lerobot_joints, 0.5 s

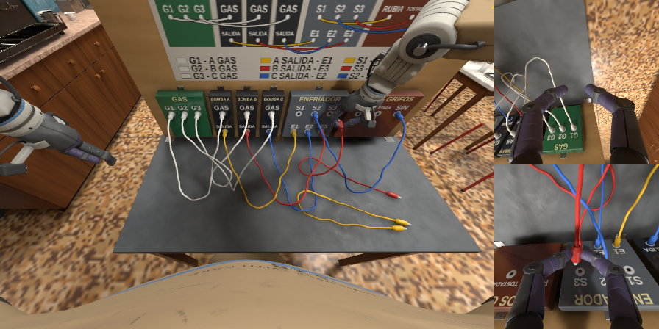R joints 118 32 -125 85 -61 9 60, 531 -321 192, 31 -3 -95, 12 99 0, 9, tips 0 -14 145, 0 12 146. L joints 142 62 -123 130 -78 16 55, 340 362 241, 21 -4 -98, 17 99 0, 27, tips 0 22 146, 0 -22 146. Torso joints 528. Base. Head 0 54. Camera 92 0 567, 58 0 -81, 0 -100 0
{"right_j1.pos": 118.0, "right_j2.pos": 31.9, "right_j3.pos": -125.4, "right_j4.pos": 84.6, "right_j5.pos": -61.5, "right_j6.pos": 8.9, "right_j7.pos": 59.5, "right_grip.pos": 8, "right_thumb_x.pos": 0.0, "right_thumb_y.pos": -13.6, "right_thumb_z.pos": 145.1, "right_index_x.pos": 0.0, "right_index_y.pos": 12.5, "right_index_z.pos": 145.8, "left_j1.pos": 141.8, "left_j2.pos": 61.7, "left_j3.pos": -122.9, "left_j4.pos": 129.7, "left_j5.pos": -78.4, "left_j6.pos": 15.6, "left_j7.pos": 55.0, "left_grip.pos": 21, "left_thumb_x.pos": 0.0, "left_thumb_y.pos": 21.8, "left_thumb_z.pos": 145.9, "left_index_x.pos": 0.0, "left_index_y.pos": -21.5, "left_index_z.pos": 146.3, "t1.pos": 527.7, "forward.pos": 0.0, "left.pos": 0.0, "turn_left.pos": 0.0, "pan.pos": -0.1, "tilt.pos": 54.1}

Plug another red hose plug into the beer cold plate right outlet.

{"right_j1.pos": 110.7, "right_j2.pos": 26.6, "right_j3.pos": -124.6, "right_j4.pos": 66.4, "right_j5.pos": -57.7, "right_j6.pos": 14.1, "right_j7.pos": 43.5, "right_grip.pos": 0, "right_thumb_x.pos": 0.0, "right_thumb_y.pos": 10.5, "right_thumb_z.pos": 132.1, "right_index_x.pos": 0.0, "right_index_y.pos": -22.5, "right_index_z.pos": 123.8, "left_j1.pos": 141.9, "left_j2.pos": 61.8, "left_j3.pos": -122.9, "left_j4.pos": 129.8, "left_j5.pos": -78.5, "left_j6.pos": 15.7, "left_j7.pos": 55.0, "left_grip.pos": 21, "left_thumb_x.pos": 0.0, "left_thumb_y.pos": 22.0, "left_thumb_z.pos": 146.0, "left_index_x.pos": 0.0, "left_index_y.pos": -21.8, "left_index_z.pos": 146.5, "t1.pos": 527.4, "forward.pos": 0.0, "left.pos": -0.1, "turn_left.pos": 0.0, "pan.pos": -0.1, "tilt.pos": 54.0}
